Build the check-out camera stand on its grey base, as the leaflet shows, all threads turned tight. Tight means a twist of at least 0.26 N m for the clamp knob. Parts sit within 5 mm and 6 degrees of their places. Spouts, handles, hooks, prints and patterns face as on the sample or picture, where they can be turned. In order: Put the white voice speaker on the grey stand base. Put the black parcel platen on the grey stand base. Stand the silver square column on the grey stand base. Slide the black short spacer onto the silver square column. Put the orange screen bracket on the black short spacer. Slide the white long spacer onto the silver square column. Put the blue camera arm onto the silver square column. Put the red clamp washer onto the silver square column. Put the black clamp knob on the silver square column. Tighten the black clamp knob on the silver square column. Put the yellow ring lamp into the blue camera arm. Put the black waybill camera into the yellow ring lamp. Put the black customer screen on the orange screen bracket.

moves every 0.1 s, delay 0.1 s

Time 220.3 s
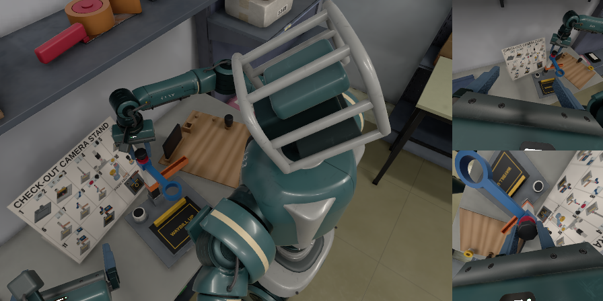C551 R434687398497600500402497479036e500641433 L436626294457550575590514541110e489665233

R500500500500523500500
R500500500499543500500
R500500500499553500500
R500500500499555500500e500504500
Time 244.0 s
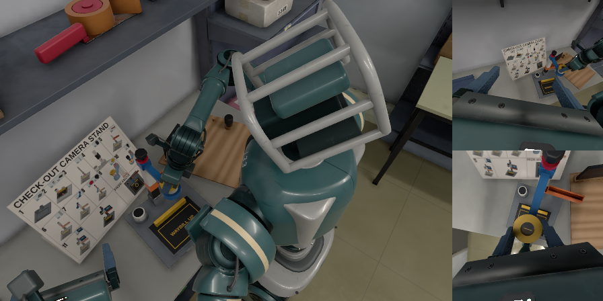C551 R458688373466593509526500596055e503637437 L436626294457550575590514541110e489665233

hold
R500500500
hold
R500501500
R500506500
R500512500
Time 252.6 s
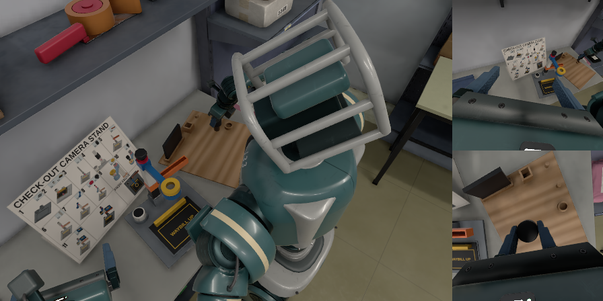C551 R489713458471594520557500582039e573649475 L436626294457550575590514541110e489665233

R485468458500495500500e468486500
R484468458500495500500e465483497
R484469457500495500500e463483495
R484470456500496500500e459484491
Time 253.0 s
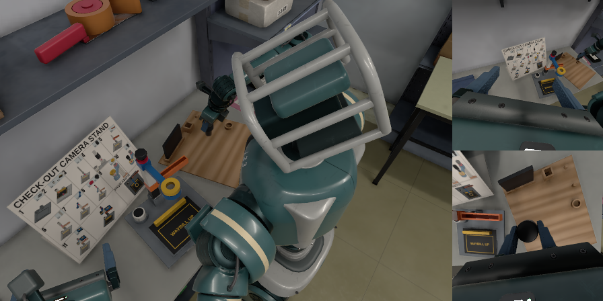C551 R481698437469593517549500587039e556642474 L436626294457550575590514541110e489665233

R484471454500495500500e457484488
R483473454500495500500e457485485
R483476454499495500500e458484481
R483478452499495500500e458484477
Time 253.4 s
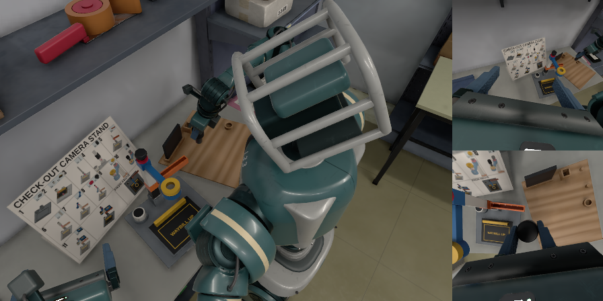C551 R475687420468593516544500590039e541637470 L436626294457550575590514541110e489665233

R483480451500495500500e458486474
R482483450500494501500e459486469
R482486450500494501500
R482488450500494500500
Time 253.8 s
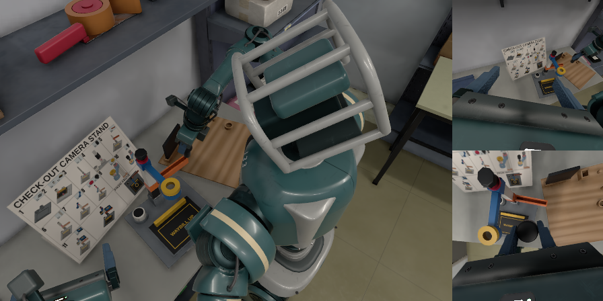C551 R467679398467593513536500593039e523630458 L436626294457550575590514541110e489665233

R482491450500494500500
R483494452500495501500
R487496463499496501500
R492498475499497501500
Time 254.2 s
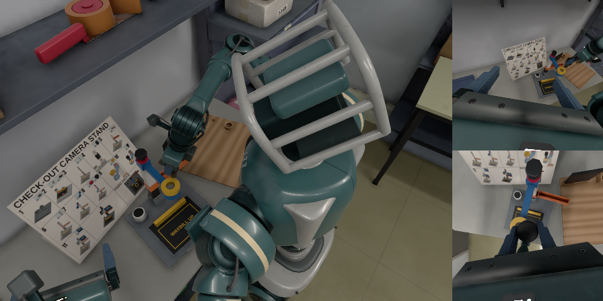C551 R459676377466593511529500596039e508627441 L436626294457550575590514541110e489665233

R496499488
R499499496500499500500
hold
R500500501
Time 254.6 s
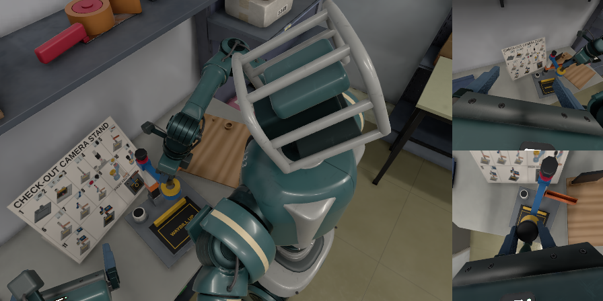C551 R458676373465593509527500596039e505626436 L436626294457550575590514541110e489665233

hold
hold
hold
R500500501
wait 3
R500501500
R500504500500500501500
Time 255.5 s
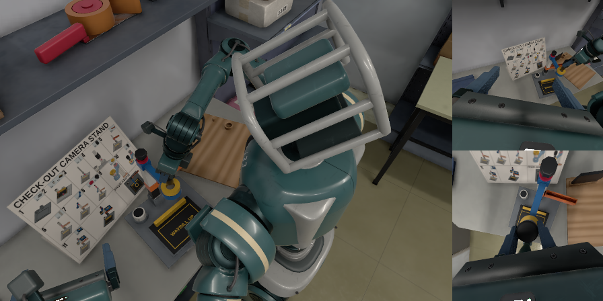C551 R458676373465593509527500596039e505627436 L436626294457550575590514541110e489665233

R500508500
R500511500
R500510500
R500508500
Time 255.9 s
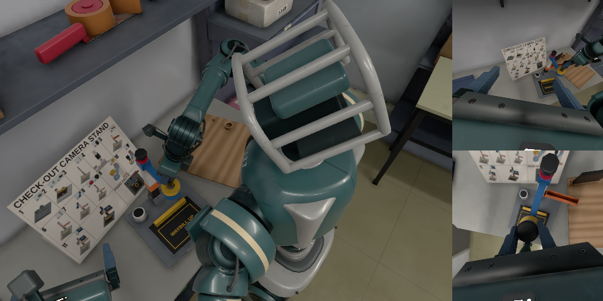C551 R457679373465593509527500596039e505628437 L436626294457550575590514541110e489665233

R500504500
hold
hold
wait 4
R500505500
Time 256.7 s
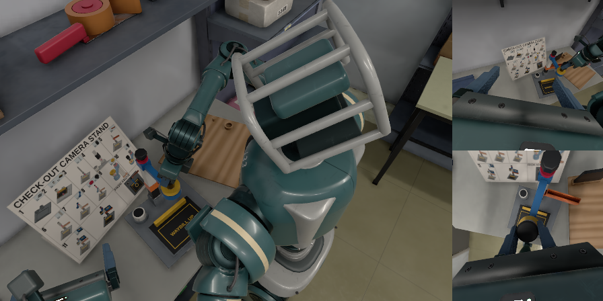C551 R457681373465593509527500596039e504629437 L436626294457550575590514541110e489665233

R500510500
R500514500
R500515500
R500512500
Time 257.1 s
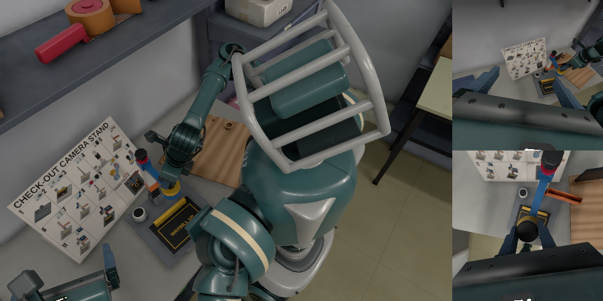C551 R457686373465593509527500596039e504632437 L436626294457550575590514541110e489665233

R500508500
R500504499
R500502499499500500525
R500500500
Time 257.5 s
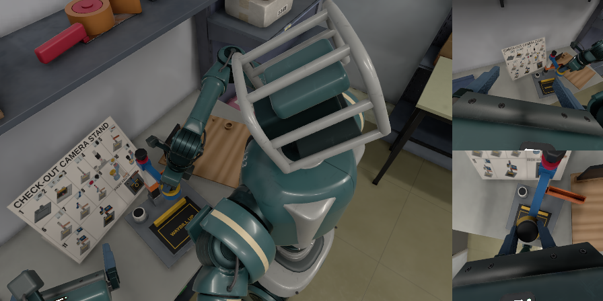C551 R457689373465593509527500596039e504633437 L436626294457550575590514541110e489665233

hold
hold
hold
hold
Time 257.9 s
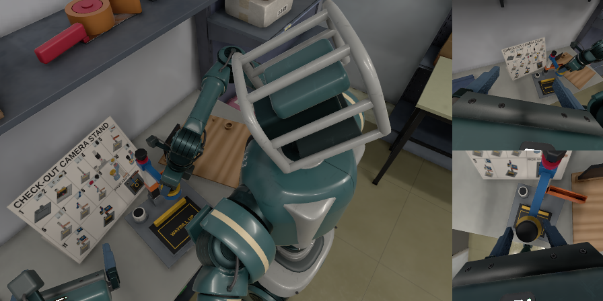C551 R457689373465593509527501596064e504634437 L436626294457550575590514541110e489665233

R500499500
R503491499
R506482499
R509475499
R510473500501501499500
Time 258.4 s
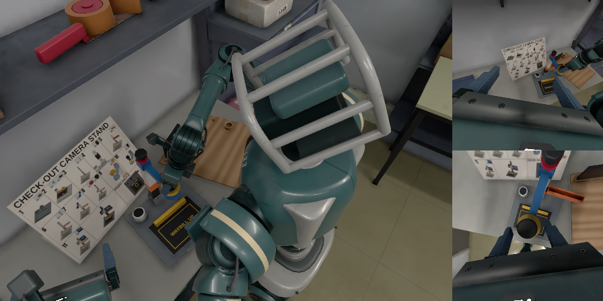C551 R458685373465593509527501596064e504631437 L436626294457550575590514541110e489665233

R506481503500505499500
R500492507500509499500
R497498514500513499500
R496500519499516498500
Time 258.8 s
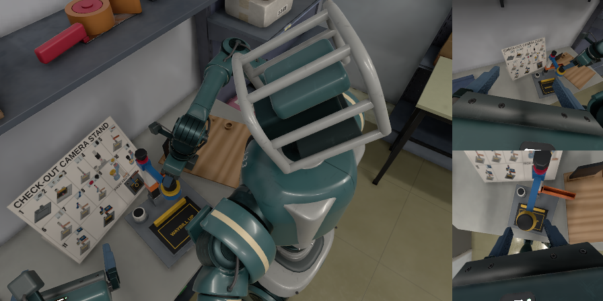C551 R461677374466594511533501594064e505627437 L436626294457550576590514541110e489665233

R495501522499518498500
R494504523499519498500
R493506524499519498500
R493508526499518498500
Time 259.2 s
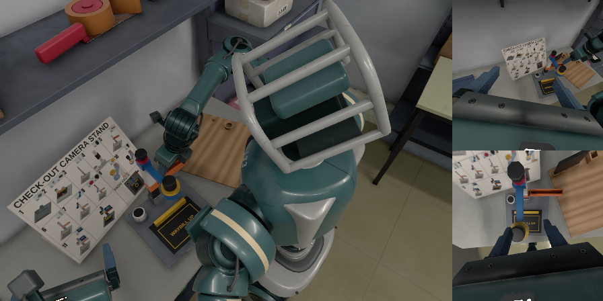C551 R459678384474595518560501580064e507628440 L436626294457550575590514541110e489665233

R493510528499518499500
R493512530499519499472
R492514532499519499500
R491517533498519499500
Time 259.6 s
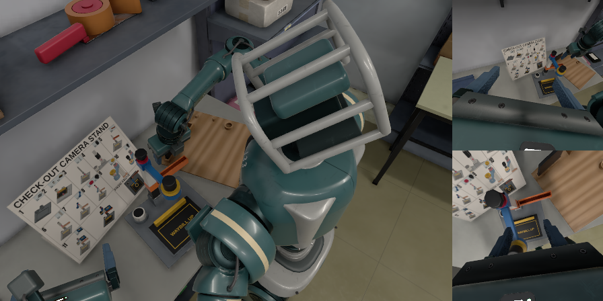C551 R455683397482596523580501560056e510631445 L436626294457550575590514541110e489665233

R490520534498518499500
R490521535498518499500
R490523535498519499500
R490524536498519499500
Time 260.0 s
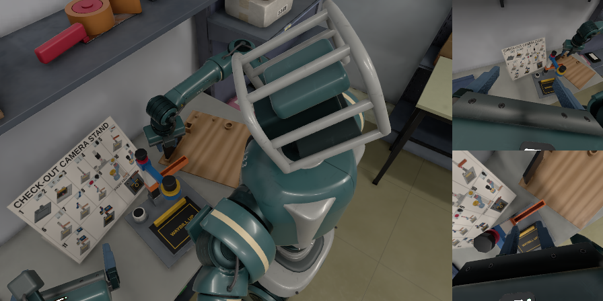C551 R451692412490597523594501535036e512637449 L436626294457550575590514541110e489665233

R490526535499518500500
R490527535499519500500
R490528534498519500500
R490529534498518500500
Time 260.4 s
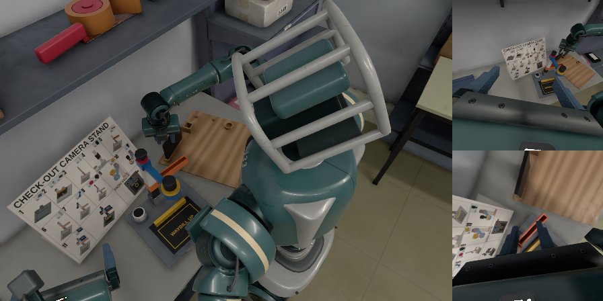C551 R447701426497597523599501511036e513642450 L436626294457550575590514541110e489665233

R490530533498518501500
R491531533498519501500
R491531532498518501500
R491530530498517501500
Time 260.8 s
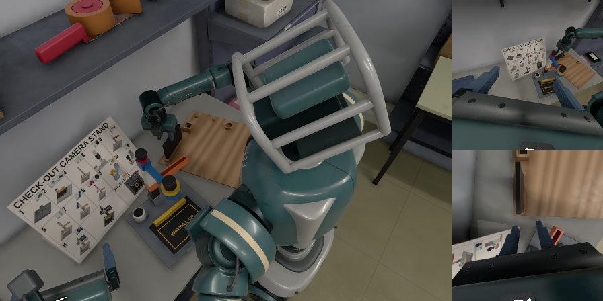C551 R443715441503598519598501482036e512650450 L436626294457550575590514541110e489665233

R493524523499513500500
R495516515500509500500
R497508507
R499502502500501501500
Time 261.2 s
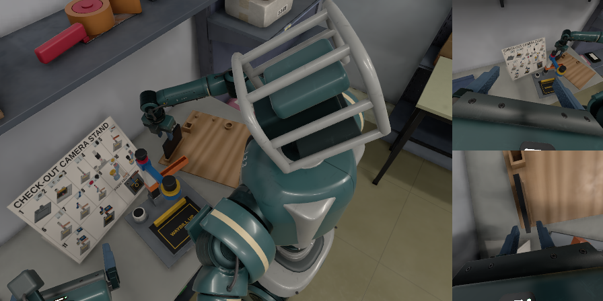C551 R440725451506598516593500463036e510657446 L436626294457550575590514541110e489665233

hold
hold
R500508502
R500517504
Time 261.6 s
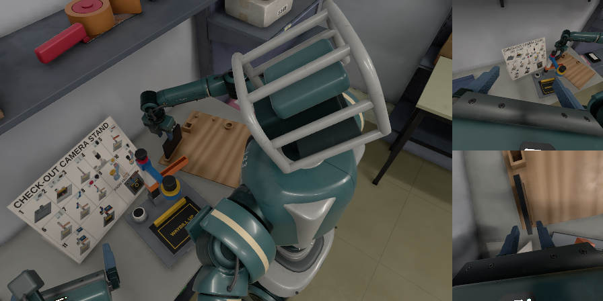C551 R440726452505599516592501462036e510658446 L436626294457550575590514541110e489665233

R501525504
R501526504
R502522503
R501515502
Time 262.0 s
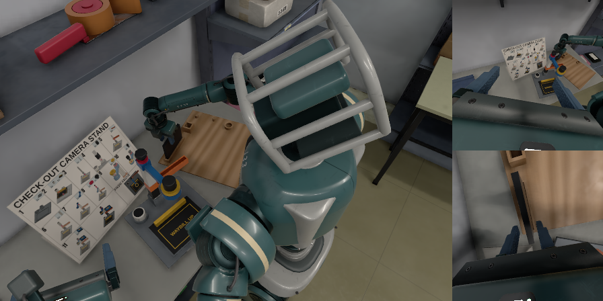C551 R440735454506599516592501462036e509662444 L436626294457550575590514541110e489665233

R501508501
hold
hold
R500500500500500500472
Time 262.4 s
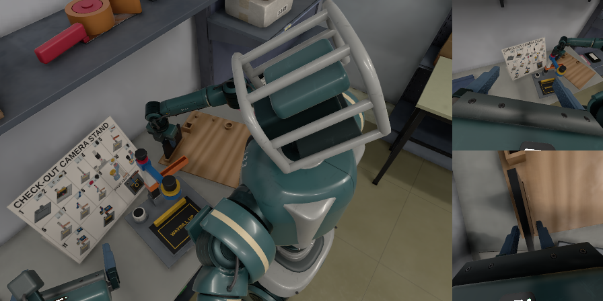C551 R441739454506598516592501462036e509664443 L436626294457550575590514541110e489665233

hold
hold
hold
hold
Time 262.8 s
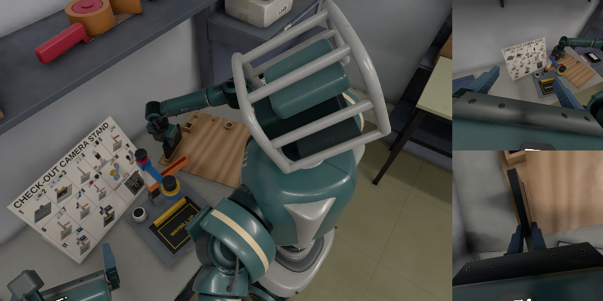C551 R441739454506598516592501462013e509664443 L436626294457550575590514541110e489665233

hold
R500498500500500500496
R500490500
R499480500
R500471500500499500500
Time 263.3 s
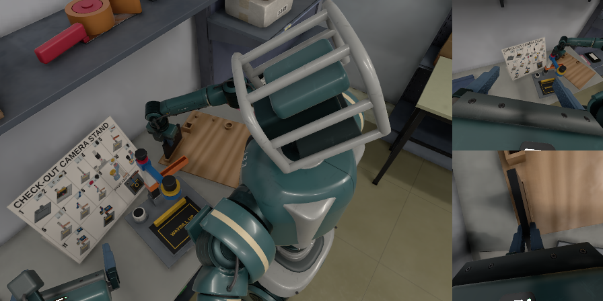C551 R441738454506599516592501462012e509664443 L436626294457550575590514541110e489665233

R501468499500498500500
R501473498500494500500
R501483496500490499500
R502487493500486499500
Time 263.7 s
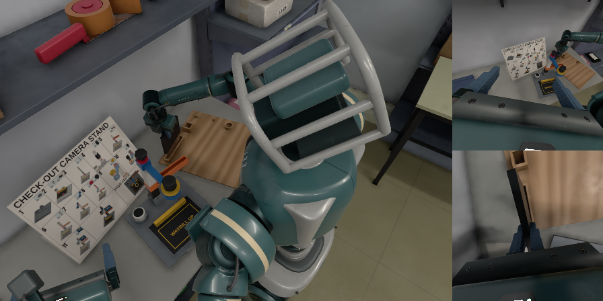C551 R441726454504599516594501466012e511657448 L436626294457550576590514541110e489665233

R503486492500483500500
R504486492500481500500
R504486492500481500500
R503486492500481500500
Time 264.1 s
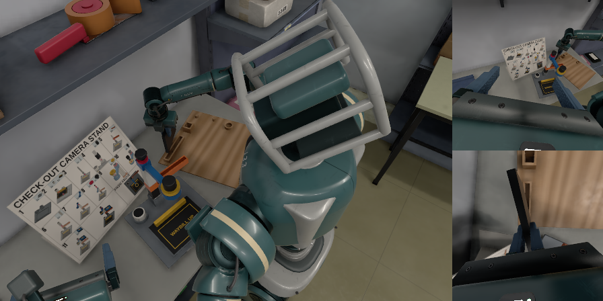C551 R442720450501599517599501490012e514654451 L436626294457550576590514541110e489665233

R503487492501481499500
R503488492501482499500
R503489492500482500500
R503489492500481500500
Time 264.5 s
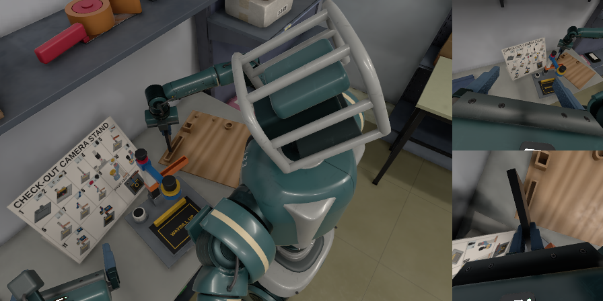C551 R444715447497598518598500519012e517650454 L436626294457550576590514541110e489665233

R503489492500481500500
R503490492500482500500
R503490491500482499500
R503491492500481499500e504491504
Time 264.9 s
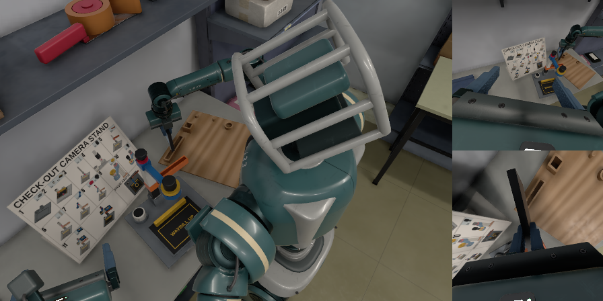C551 R445710443492598516589500545012e519648457 L436626294457550576590514541110e489665233

R503491492500481500500
R503492492500481500500
R503493492500482500500
R503493492500482500500
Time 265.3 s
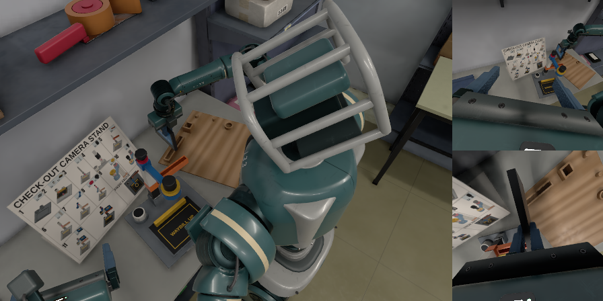C551 R446707439488598513572499569012e521645458 L436626294457550575590514541110e489665233

R503494492501481500500
R502495492501481500500
R502495493500481500500
R503495492499481500500
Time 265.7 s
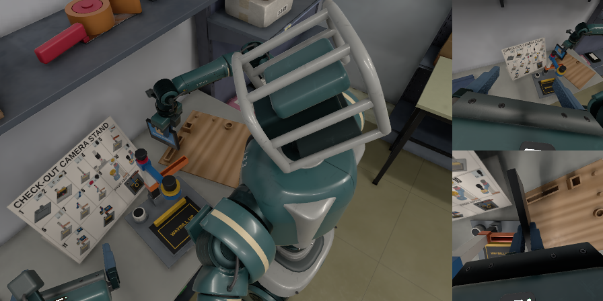C551 R447704435485598510547498588012e523644460 L436626294457550575590514541110e489665233

R503496492500482501500
R504497492500482501500
R504497492500482500500
R503498491500481500500
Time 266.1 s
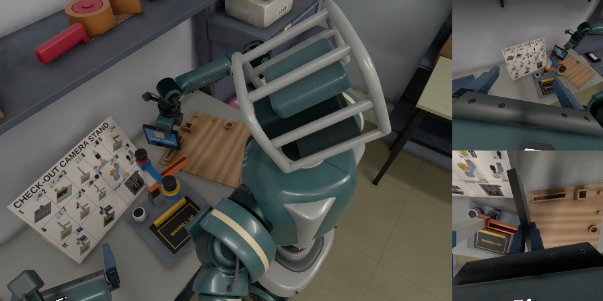C551 R449703432482598505524499597012e525643461 L436626294457550575590514541110e489665233

R503498491500481500500
R504498491500481500500
R504498491500482501500
R504499491500482501500
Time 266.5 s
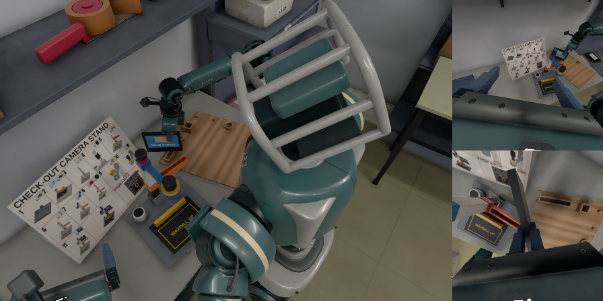C551 R450702429482598500495499600012e526644462 L436626294457550575590514541110e489665233

R504499491500481500500
R504500491500481500500
R504500491500482500500
R504500491500482500500
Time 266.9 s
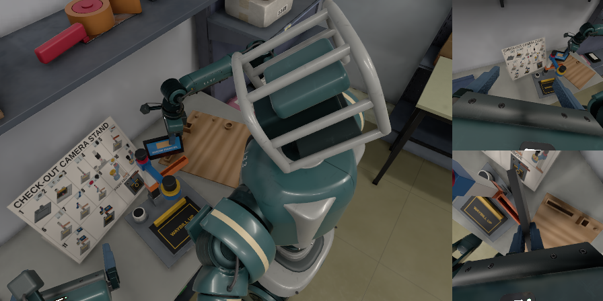C551 R452702425482598495467498594012e527644462 L436626294457550575590514541110e489665233

R505501490500481501500
R505501490500481501500
R504501491500483500500
R503501493500487500500
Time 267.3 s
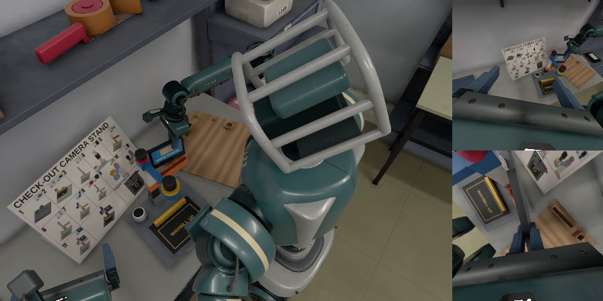C551 R454703420483598491442498581012e527646463 L436626294457550575590514541110e489665233

R502501495500491500500
hold
hold
R500499500500500501500
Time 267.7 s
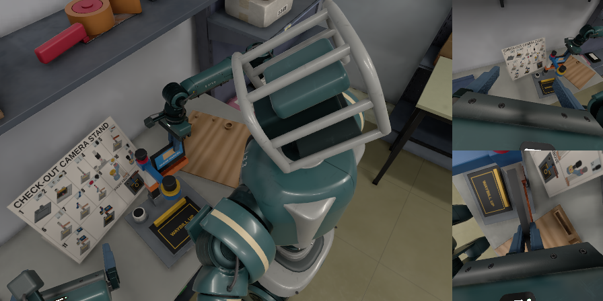C551 R455703418485598489431498572012e527646462 L436626294457550575590514541110e489665233

hold
hold
R500501501499500499500
R500504501498500499500
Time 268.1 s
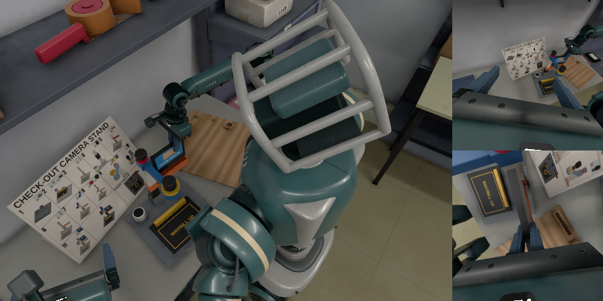C551 R455703418484598489431497572012e527646462 L436626294457550575590514541110e489665233

R499508500
R499511500
R500511500
R500508500
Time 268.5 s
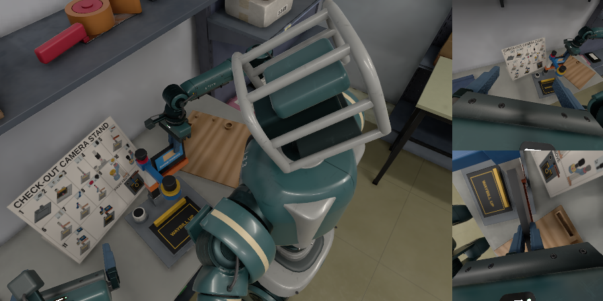C551 R455706418485598487431499572012e527648462 L436626294457550575590514541110e489665233

R500504500
hold
hold
hold
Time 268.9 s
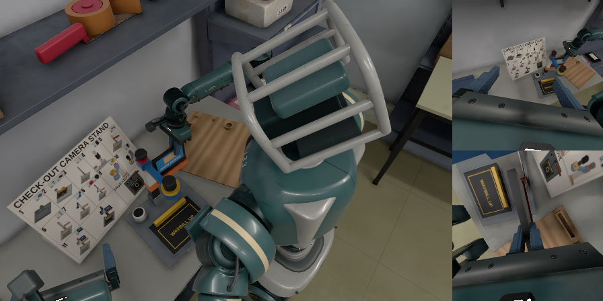C551 R455709418485598487431499572012e527649462 L436626294457550575590514541110e489665233

R500503500
R500507500
R500508500
R500506500
R500503500
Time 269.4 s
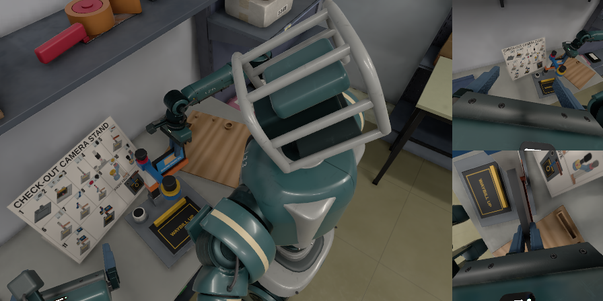C551 R455711419485598487431499572012e527651462 L436626294457550575590514541110e489665233

R500501500500500500524
hold
hold
hold
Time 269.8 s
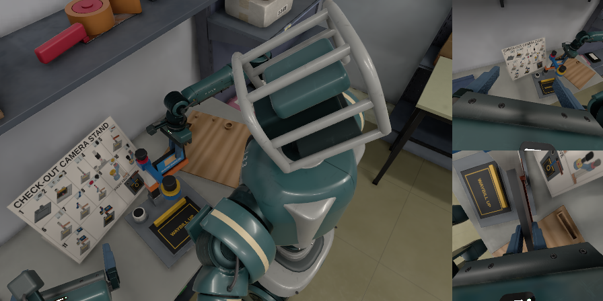C551 R455712419485598487431499572023e526651462 L436626294457550575590514541110e489665233

hold
hold
R500499500
R501494501
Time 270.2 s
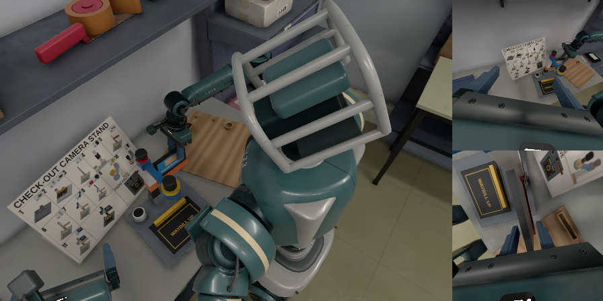C551 R455712419485598487431499572036e527651462 L436626294457550575590514541110e489665233

R502486502500500500524
R504476504e503484503
R505469504
R505466505
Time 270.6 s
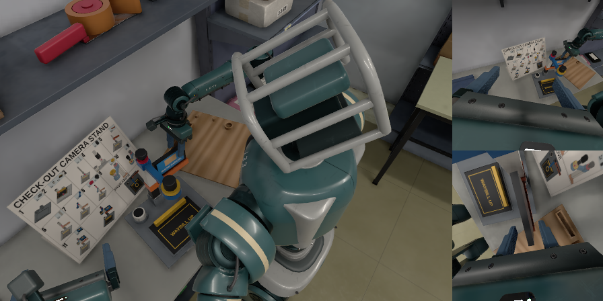C551 R455706419485598487431499572049e528648463 L436626294457550575590514541110e489665233

R504467504
R503473504
R503482503
R502491501
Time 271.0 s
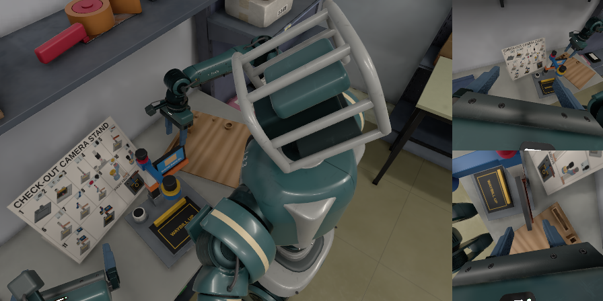C551 R457693421485598487431499572060e530641464 L436626294457550576590514541110e489665233

R500497500
hold
hold
hold
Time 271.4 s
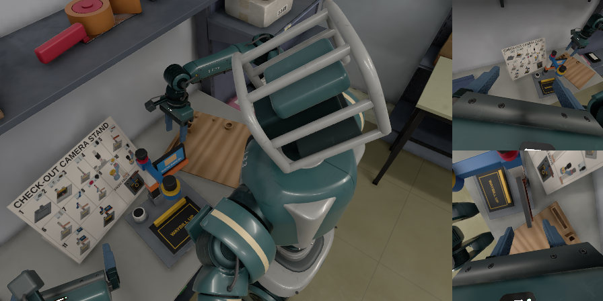C551 R458690421485598487431499572060e530640464 L436626294457550575590514541110e489665233

hold
hold
hold
hold
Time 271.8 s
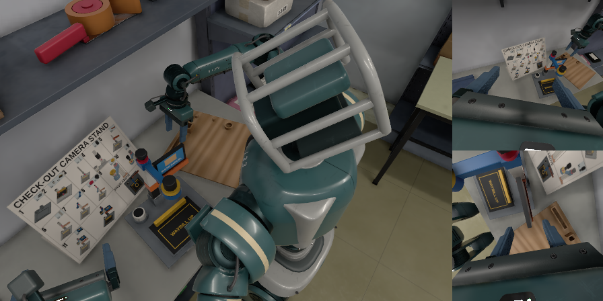C551 R458690421485598487431499572060e530640464 L436626294457550575590514541110e489665233

hold
hold
